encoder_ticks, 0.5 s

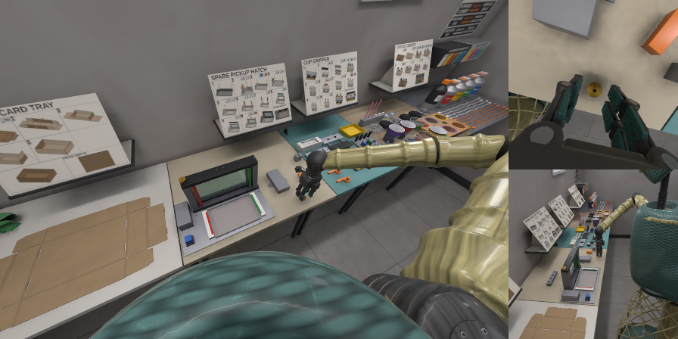R joints 107 68 46 125 78 63 44, 547 -353 49, 0 1 -100, 24 -97 0, 44. Torso joints 775. Base. Head -11 48. Camera 127 -16 762, 66 -13 -74, -19 -98 0
3263,2821,2572,3472,2937,2765,2544,44,775,0,0,2048,1923,2596

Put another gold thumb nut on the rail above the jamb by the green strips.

3238,2806,2561,3455,2916,2736,2554,44,775,0,0,2048,1924,2596
